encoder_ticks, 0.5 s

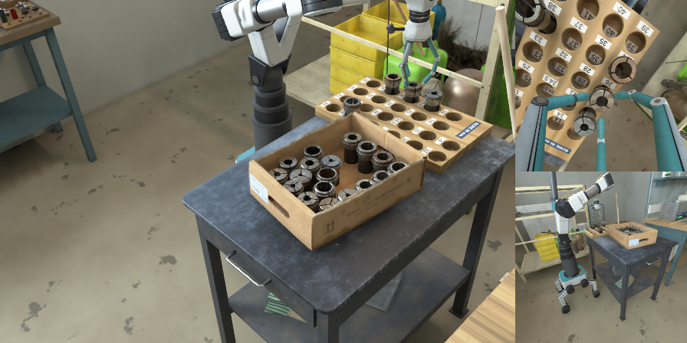R joints 124 2 -103 102 111 -74 3, 505 169 889, 1 1 -100, -1 100 1, 57, tips 0 -34 198, 30 18 199, -31 18 199. Torso joints 223. Base. Camera 1325 -1201 1771, -60 50 -62, 68 73 -8
3458,2074,879,3206,3316,1206,2083,57,0,-34,198,30,18,199,-31,18,199,223,0,0,2048

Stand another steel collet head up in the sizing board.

3530,2168,875,3260,3382,1191,2238,62,0,-38,199,32,19,199,-33,19,199,224,0,0,2048
